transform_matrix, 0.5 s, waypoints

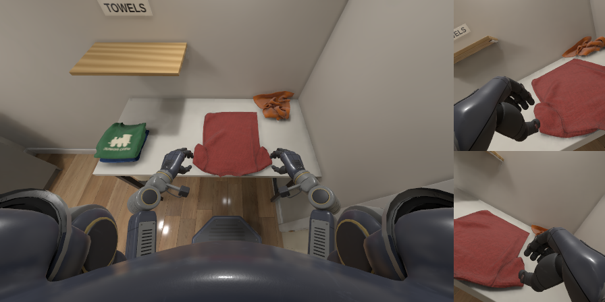R 370 -195 132, 40 28 -88, 90 5 42, 26, tips 15 26 124, 21 68 125, 4 67 125, -13 68 122, -28 70 110. L 371 152 133, 40 -28 -88, -90 5 -43, 26, tips 15 -26 124, 21 -68 125, 4 -67 125, -13 -68 122, -28 -70 109. Base. Head 0 60. Camera 97 -1 695, 50 0 -87, 0 -100 0
right matrix: -0.160 0.904 0.396 0.370 0.960 0.049 0.277 -0.195 0.231 0.425 -0.875 0.132; gripper: 0.026; thumb: 0.015 0.026 0.124; index: 0.021 0.068 0.125; middle: 0.004 0.067 0.125; ring: -0.013 0.068 0.122; little: -0.028 0.070 0.110
left matrix: -0.162 -0.904 0.396 0.371 -0.960 0.051 -0.276 0.152 0.229 -0.425 -0.876 0.133; gripper: 0.026; thumb: 0.015 -0.026 0.124; index: 0.021 -0.068 0.125; middle: 0.004 -0.067 0.125; ring: -0.013 -0.068 0.122; little: -0.028 -0.070 0.109
base: 0.000 0.000 0.000
head: -0.002 1.046

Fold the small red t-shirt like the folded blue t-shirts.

right matrix: -0.138 0.925 0.354 0.377 0.965 0.045 0.259 -0.196 0.223 0.377 -0.899 0.143; gripper: 0.027; middle: 0.004 0.068 0.125
left matrix: -0.149 -0.925 0.350 0.378 -0.964 0.057 -0.261 0.154 0.221 -0.376 -0.900 0.144; thumb: 0.015 -0.027 0.124
base: 0.000 0.001 0.000
head: -0.003 1.044
